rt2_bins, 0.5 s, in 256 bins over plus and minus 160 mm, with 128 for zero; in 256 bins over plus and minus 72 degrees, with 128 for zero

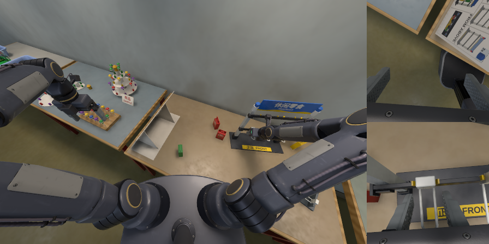R 440 -439 153, 50 -5 -87, -10 -99 0, 42. L 371 411 401, 0 0 -100, 0 -100 0, 110. Base. Head 0 54. Camera 45 0 830, 58 0 -81, 0 -100 0

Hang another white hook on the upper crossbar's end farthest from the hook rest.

0 104 123 158 130 130 120 151 128 128 128 128 128 128 0 128 128 128 128 128
